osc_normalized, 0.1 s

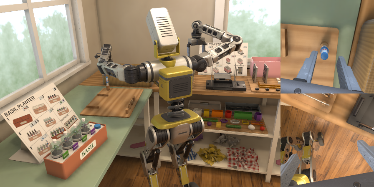R 281 -350 1116, 0 0 -100, 0 -100 0, 110. L 619 260 970, 10 11 -99, 76 -65 0, 38. Base. Camera -1272 628 1583, 87 -30 -39, -34 -94 -6

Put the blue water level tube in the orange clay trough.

[0.000, 0.000, 0.000, 0.000, 0.000, 0.000, -1.00, -0.007, 0.002, -0.071, 0.000, 0.000, 0.000, 0.32, 0.000, 0.000, 0.000]
